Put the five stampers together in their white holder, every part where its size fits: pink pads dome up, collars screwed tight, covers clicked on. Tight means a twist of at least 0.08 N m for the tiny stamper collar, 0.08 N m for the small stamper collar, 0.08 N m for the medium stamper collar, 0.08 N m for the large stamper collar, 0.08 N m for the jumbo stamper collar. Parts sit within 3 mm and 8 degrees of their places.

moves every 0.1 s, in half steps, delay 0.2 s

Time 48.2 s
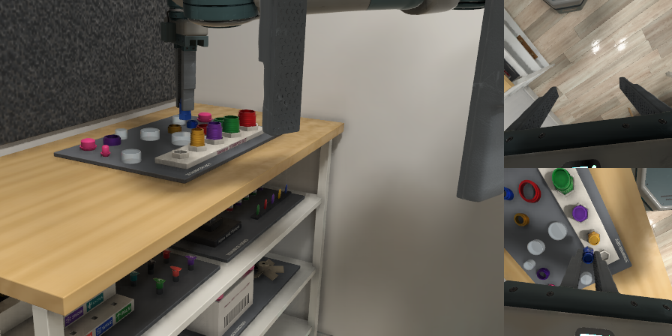C517 R467553530499600500543500410022e490492452 L516515325500600500562500422128e600460316

R500552461
R501540482
R500524492
hold
R502502499
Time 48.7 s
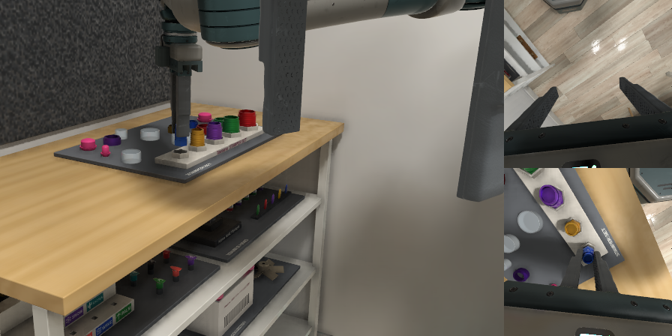C517 R466562519500600500539500408022e496497441 L516515325500600500562500422128e600460316

hold
hold
hold
hold
R501498502
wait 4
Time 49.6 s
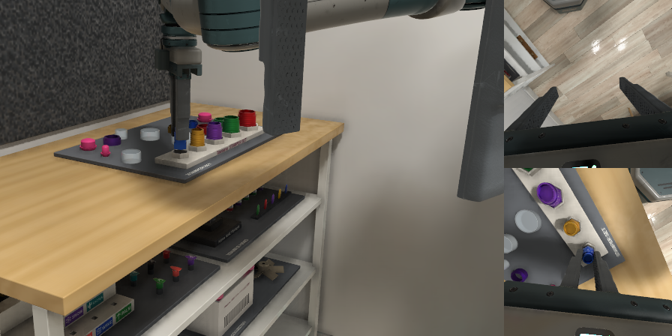C517 R466564519500600499539500408022e496498441 L516515325500600500562500422128e600460316

R504500499
R504504499502502501500
R504508499
R502510499
R502512501500500500500
R502512501
R502512501
